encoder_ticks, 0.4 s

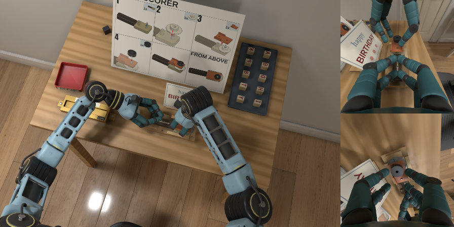R joints 71 7 -64 65 -115 94 65, 556 0 867, 4 14 -99, -97 25 0, 31, tips 19 -23 131, 19 23 131, -19 24 131, -19 -23 131. L joints 31 26 -21 80 -90 78 -159, 541 91 855, 9 -88 -47, -100 -10 -1, 0, tips 19 6 130, 19 -7 131, -19 -6 130, -19 7 130. Torso joints 631. Base. Camera 177 -91 1964, 33 12 -94, 35 -94 0
2850,2131,1320,2786,743,3116,2789,31,19,-23,131,19,23,131,-19,24,131,-19,-23,131,2404,2339,1807,2961,1027,2940,233,0,19,6,130,19,-7,131,-19,-6,130,-19,7,130,631,0,0,2048

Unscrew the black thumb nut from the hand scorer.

2827,2113,1346,2803,611,3151,3520,31,19,-23,131,19,23,131,-19,24,131,-19,-23,131,2404,2338,1805,2956,1025,2939,230,0,19,4,130,19,-4,129,-19,-3,129,-19,5,129,631,0,0,2048
